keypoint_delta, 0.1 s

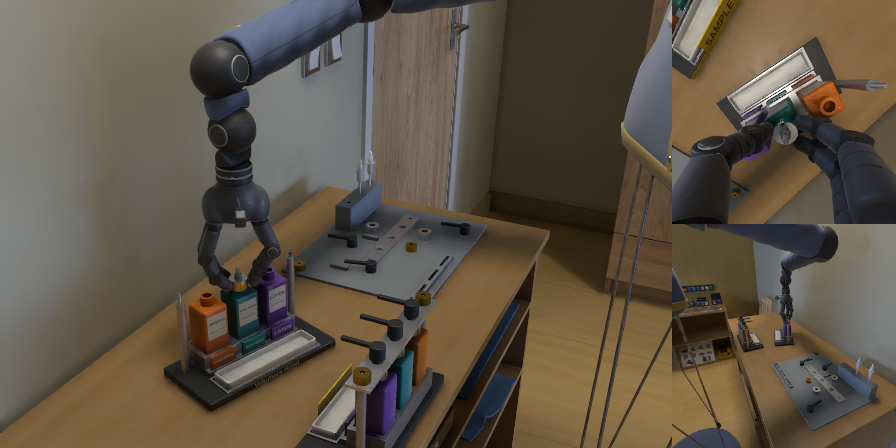R -161 678 1211, 0 100 0, -99 0 -15, 24, tips 0 -24 177, 15 22 178, -15 23 178. Base. Camera 841, 0 43 90, 100 -1 0

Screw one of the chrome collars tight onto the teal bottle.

R499501502499499519504499481t500499499i500502500m500502500
